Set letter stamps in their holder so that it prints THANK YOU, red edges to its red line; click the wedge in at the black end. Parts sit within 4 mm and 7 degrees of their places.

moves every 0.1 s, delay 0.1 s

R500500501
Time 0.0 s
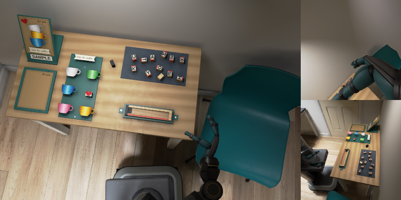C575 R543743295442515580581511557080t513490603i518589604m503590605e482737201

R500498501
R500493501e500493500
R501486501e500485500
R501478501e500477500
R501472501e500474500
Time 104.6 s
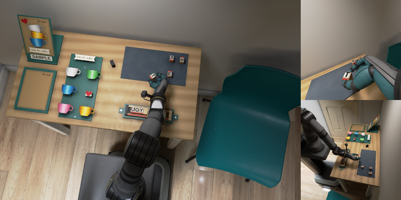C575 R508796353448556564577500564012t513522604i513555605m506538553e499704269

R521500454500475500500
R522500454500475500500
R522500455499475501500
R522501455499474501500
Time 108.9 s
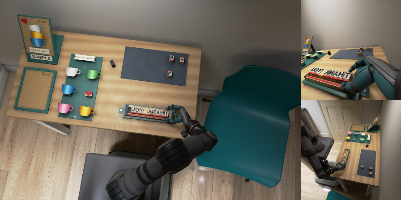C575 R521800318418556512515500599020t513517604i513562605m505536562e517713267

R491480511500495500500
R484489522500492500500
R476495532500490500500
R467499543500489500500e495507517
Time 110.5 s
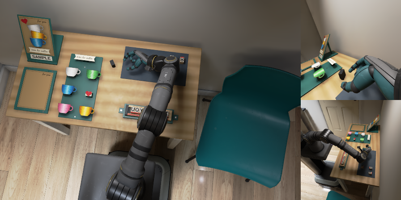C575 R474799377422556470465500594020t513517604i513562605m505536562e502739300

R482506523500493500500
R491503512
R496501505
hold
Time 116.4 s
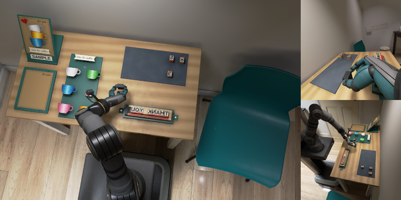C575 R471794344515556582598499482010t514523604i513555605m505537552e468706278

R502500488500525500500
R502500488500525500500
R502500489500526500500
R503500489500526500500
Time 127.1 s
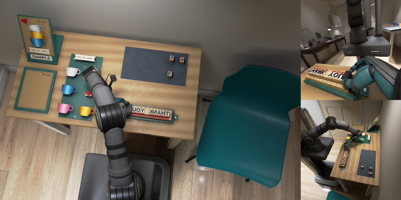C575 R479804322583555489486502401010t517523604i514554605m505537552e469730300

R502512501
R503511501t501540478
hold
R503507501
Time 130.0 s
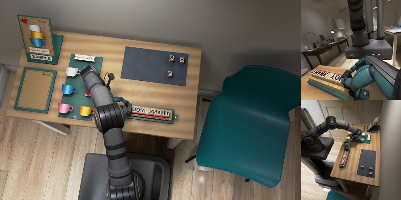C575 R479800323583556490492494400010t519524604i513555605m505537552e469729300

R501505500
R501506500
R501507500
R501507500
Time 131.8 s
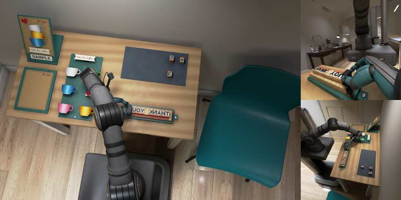C575 R479803323584553487498479402008t520527603i512557605m505537552e466735302

hold
hold
hold
R501500500501501501500
R502501500502501502500
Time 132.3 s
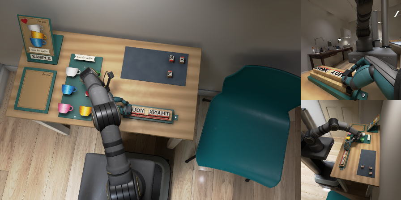C575 R479803323584553486498476403008t520527603i512557605m505537552e465736302

R502501500502502503500
R502501500502502504500t497527488i507465483
Rt498510497i502487497
Rt501500500i500501500
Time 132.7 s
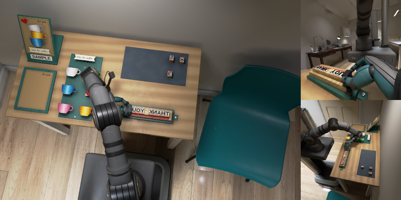C575 R479804323581556485497478402009t519526604i512557605m505537552e466735302

Rt501500499i500502500
Rt501500499i500502500
Rt500499500i500502500
Rt499494500i500505500m500500502
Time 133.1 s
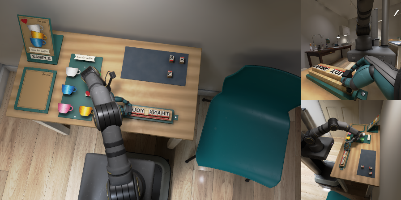C575 R479804323581557485497479402012t520524603i512560605m505537552e467735302

Rt495491501m500500505
Rt494493501i500502500m500500506
Rt495497501i501499500m500500505
R501499500501500500500t497500500i501498500m500500505
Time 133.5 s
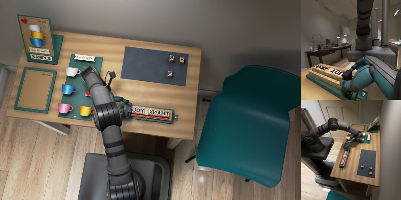C575 R479804323581557485497479402022t515516604i512564605m505537558e467735302

R501498500506504503500m500499504
R502497499512507505500t499500500
R503496498517510507500t499500500
R503496498518510507500
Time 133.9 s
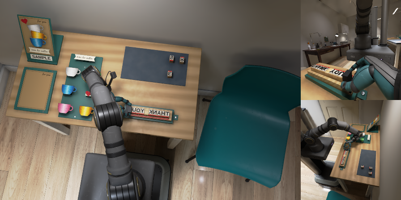C575 R479803323577562487491489401020t513517604i513562605m505536562e469730300

R502496499513507506500
R501497500507504503500
R501499500
hold
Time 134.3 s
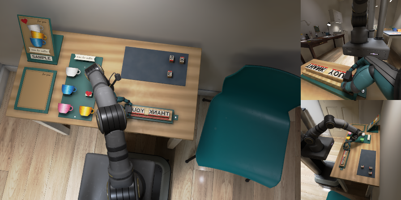C575 R480803323574567489485500401020t513517604i513562605m505536562e471725298

hold
hold
R501500499t500504500i500495500
R500501499499499501500
R500503499t500504500i500495500
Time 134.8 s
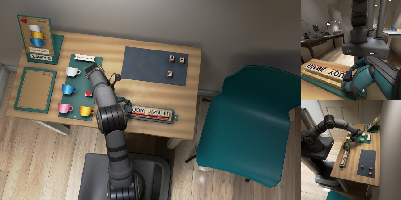C575 R480803323574567489485500401016t513519604i513559606m505536562e471725298

R500506499t500504500i500494500
R501508499t500504500i500494500
R501510500t500506499i501493498
R501510500t502523492i504478491m500500498
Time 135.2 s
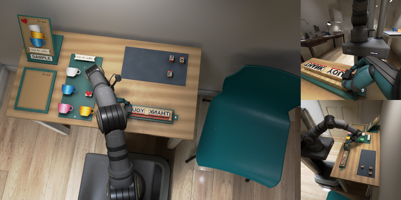C575 R479805322574567489486499401013t514521605i513556606m505536562e471726298

R501510501t503537482i506465480m500500497
R502509500t502541478i505462476
Rt502540478m500500497
Rm500500497
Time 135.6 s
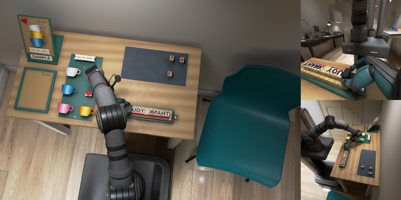C575 R479806322574566489486499401010t517523604i516554605m505536558e471727299

Ri505462476
Rt502539478m500500497
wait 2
R502504501m500501498
R502500501
R502496501
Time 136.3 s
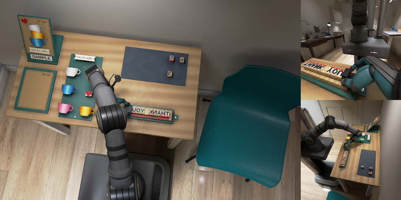C575 R479805322574566489486499401010t516523604i515554605m505537554e471727299

R501494500
R501494500
hold
hold
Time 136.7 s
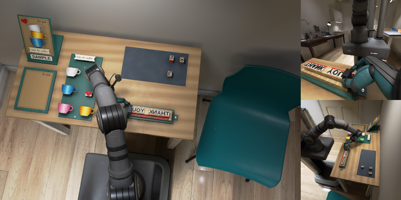C575 R480804322573567489486499401010t516523604i513554605m505537553e471726298

hold
hold
R500502500t502537481i507464479m500501499
R500504500t501528488i505472487
R500504500t500510497i502490497m500499500
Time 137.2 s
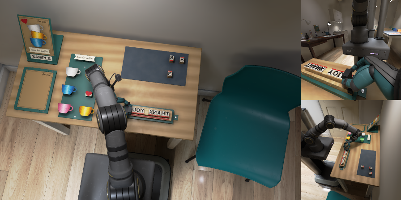C575 R480804322573567489486499401010t516523604i513554605m505538553e471726298

Rt500499500i500501500m500499501
Rt500499500i500501500
Rt500499500i499501500
Rt500499500i500502500
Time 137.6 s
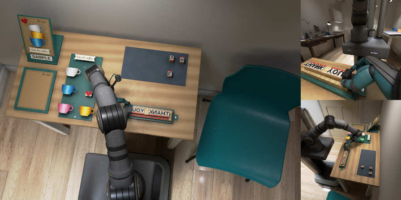C575 R479805322573567489486499401014t516520604i513557605m505537554e471726298

Rt500494500i500505500m500500501
Rt498494500i500507500m500499505
Rt498496500i500506500m500499506
Rt498500500i500502500m500500505
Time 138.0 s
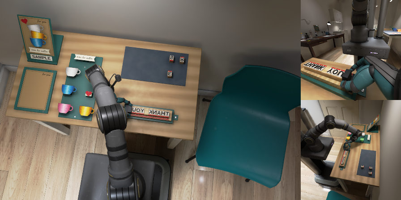C575 R479805322573567489486499401022t514515604i513563605m505536558e471726298

R501499500i500499500m500500504
R501492500501500503500t499501500
R502485500502500506500m500500502e503485491
R503481500502500510500
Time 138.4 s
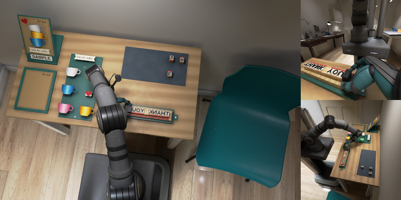C575 R480803322572569490486500401020t513516604i513562605m505536562e472724297

R503481500502500514500t500502500i500498500
R503486500502500516500t500505500i500496500
R503490500502500515500i500495500
R502495500502500512500t500504500i500496500
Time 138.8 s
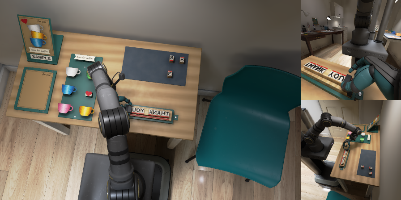C575 R480798322559580492486500401015t513520604i513559605m505536562e476717292

R502498500501500509500t500504500i500495500
Ri500495500
Rt500504500i500495500
Rt499504500i500495500
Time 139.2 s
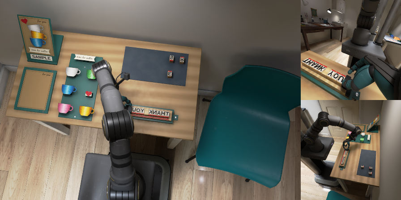C575 R480798322553585493486500401010t513523604i513554605m505536562e477716291

Rt499504500i500495500
Rt499504500i500495500
Rt500504500i501495500
Rt500504500i501495500
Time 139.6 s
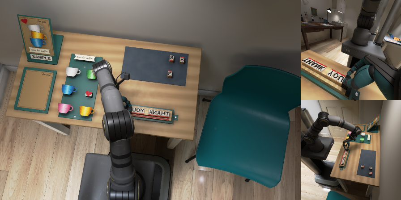C575 R480798322553585493486500401002t512527604i513549606m505536562e477716291

Rt500505500i501495500
Rt500505500i500495499
Rt500505500
R500501499t500505500
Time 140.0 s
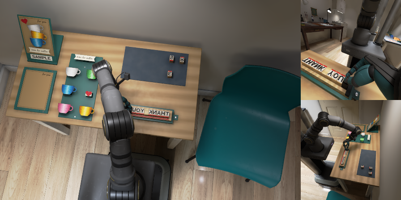C575 R480798322553585493486500401000t513532605i514543605m505536562e477716291

Rt501507497i501492497
R500502499t501504498i501494498m500500498
Rm500500497
R501502500
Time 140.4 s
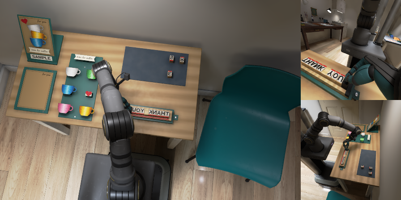C575 R480798322553585493486500401000t513533604i514542605m505536561e477716291

Rm500500498
Rt500504499i501496499m500500498
hold
hold
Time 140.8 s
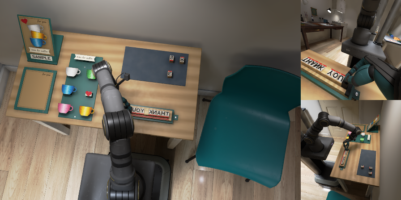C575 R480799322553585493486500401000t513533604i514542605m506536558e477716291

Rt500509497i501491497
Rt500504499i500497499m500501498
Rm500501499
R500502500t500503499
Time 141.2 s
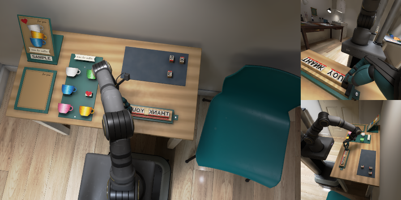C575 R480799322553585493486500401000t513533604i514542605m506537556e477716291

R499504499i501497499
R499507499t500508497i502492497m500500501
R500509500t501520490i504480489
R501511500t502529482i506471480m500500499
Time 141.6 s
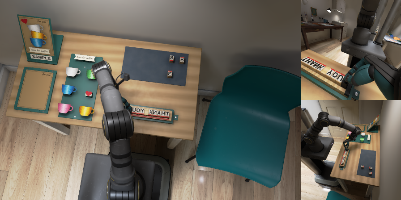C575 R479799322553585493486501401000t516534604i515542605m506537557e477716292

R502513500t501530482i506471480m500500498
R502515500e506508506
R502517501m500500498e508509507
Rm500500498
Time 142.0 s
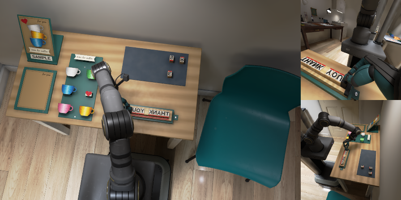C575 R479800322554584493486501401000t516534604i515539604m506537555e478717292

Rt501531483m500500498
Ri506473482
hold
Rt498532482
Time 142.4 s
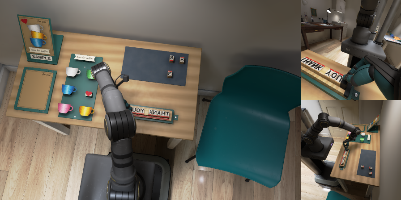C575 R479800321554584493486500401000t523537603i516534602m506537553e479717292

Rt495528484m500501499
Ri505478484
Rt495526485
R502511506t491509497i501493497
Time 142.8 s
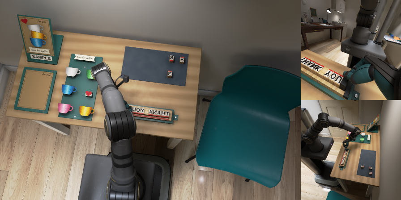C575 R479800320554584492486500401000t524542601i516533602m506538552e479717292

R502504507500500501500t494521489i504482488m500500501
R502498507500501501500t491506498i500496498m500500499
R502493505t490500501i499501500m500501498
R502490502t492498502i498503501m500500499
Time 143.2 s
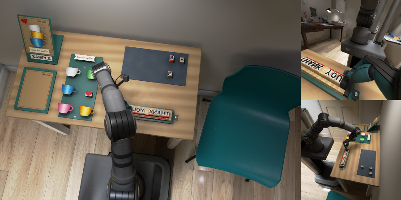C575 R479800322553585492485500401000t526542601i517535602m506539552e479717292

Rt489489503i496510503m500499504
R501495500t492479502i496522503m500499506
Rt492476501i496525502m500499507
Rm500500505
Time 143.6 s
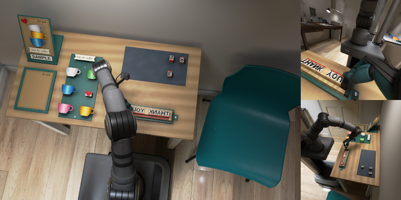C575 R479797322553585492485500401000t519530604i513548606m506538556e479716291

Rt497491500
Rm500500502
Rt498499500m500500502
Ri499500500
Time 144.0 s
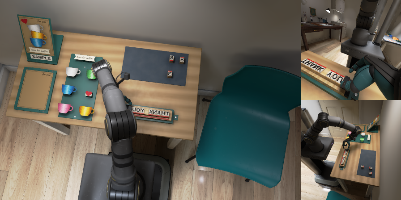C575 R479797322553585492485500401021t514517604i511563606m506537561e479716291

hold
R501502500500500498500m500500501
R501506501499500495500
R501510502499500492500t499500500
R501512501499500490500m500499501
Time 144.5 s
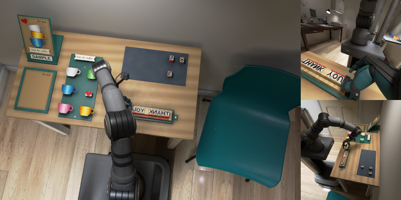C575 R480799323557582492485500401021t514517604i511563606m506537562e478718293

R500512500499500491500
R500510500499500494500
R500507500499500497500
hold
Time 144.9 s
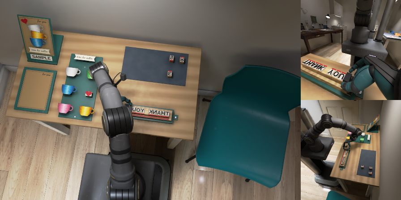C575 R480802323563577490485500401020t513517604i511563606m506536562e476722296

hold
hold
R501501501t500502501i499494500
R500502501500499500500t500504501i499491500
Rt500504500i499491499
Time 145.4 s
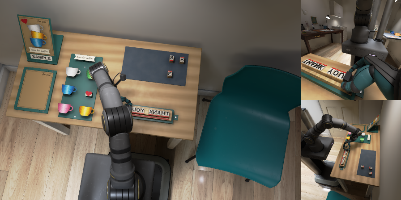C575 R480803323564577490485500401016t513519605i512558606m506536562e476722296

Rt499506500i499491500
R501498500t500506499i499496499
R501497500t500501500i499494499
R501497500t501510497i501485495m500500499
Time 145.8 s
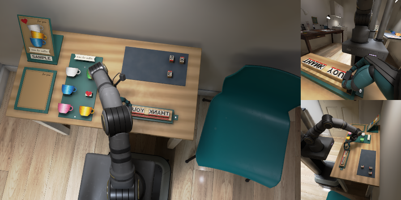C575 R480803323564577491486500401013t513521605i512556607m506536562e476722296

Rt502520494i504476491m500500497
Rt503528489i505470486
Rm500500497
R501499501t503528489m500500497
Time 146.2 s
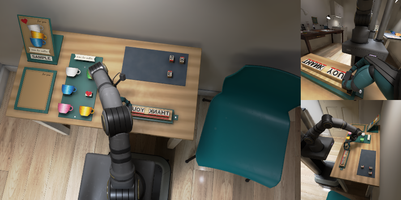C575 R480802323564577491486500401011t514522604i514554606m506536559e476722296

Ri504471487
Rt502527490m500500497
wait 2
R500502500i505470486m500500498
R500504500t502521493i503477491
